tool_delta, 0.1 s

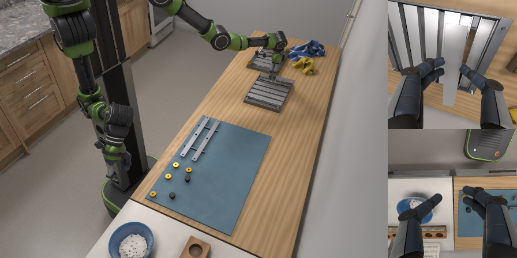R -276 868 672, 0 100 0, 38 0 93, 39, tips 0 -28 145, 12 27 147, -12 27 147. L 469 965 1462, -5 98 -21, 38 21 90, 27, tips 0 22 145, 12 -22 146, -12 -22 146. Base. Camera 1904, 0 69 72, 100 0 0

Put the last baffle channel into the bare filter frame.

R500500500t500500500i500499500m500500500 L516529516494505509485t500486495i500511496m500512496 B500500500
